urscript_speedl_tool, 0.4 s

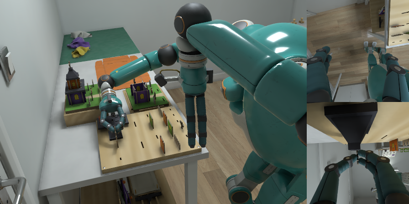R -187 570 859, 21 42 -88, 97 -1 23, 0, tips 0 -10 145, 12 8 146, -12 7 147. L 68 359 548, 0 100 0, 1 0 100, 126, tips 0 75 145, 12 -74 147, -12 -74 147. Base. Camera 631, -4 48 88, 100 7 0

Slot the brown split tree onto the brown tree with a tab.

speedl(in_tool([-0.036, 0.001, -0.016, 0.00, 0.00, 0.00]), a=5) # right
rq_move(255) # right
set_thumb([0.000, 0.000, 0.000]) # right
set_index([0.000, 0.000, 0.000]) # right
set_middle([0.000, 0.000, 0.000]) # right
speedl(in_tool([0.000, 0.000, 0.000, 0.00, 0.00, 0.00]), a=5) # left
rq_move(0) # left
set_thumb([0.000, 0.000, 0.000]) # left
set_index([0.000, 0.000, 0.000]) # left
set_middle([0.000, 0.000, 0.000]) # left
set_base([0.000, 0.000, 0.000])
